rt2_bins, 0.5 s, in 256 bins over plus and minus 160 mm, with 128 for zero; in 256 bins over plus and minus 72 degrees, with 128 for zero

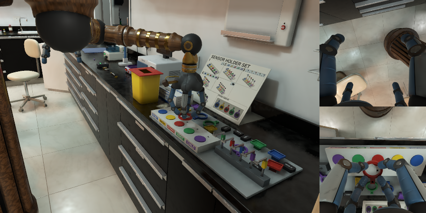R 527 -406 103, 0 0 -100, 98 20 0, 43, tips 0 -30 178, 33 0 179, 0 32 178, -33 -1 178. L 507 267 263, 0 0 -100, 0 -100 0, 195, tips 0 110 179, 110 0 179, 0 -110 179, -110 0 179. Base. Camera -336 -696 506, 83 40 -39, 45 -89 4

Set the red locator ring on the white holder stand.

0 126 144 118 128 128 128 218 128 128 128 128 128 128 128 128 128 128 128 128 128 128 128 128 128 128 0 128 128 128 128 128 128 128 128 128 128 128 128 128 128 128
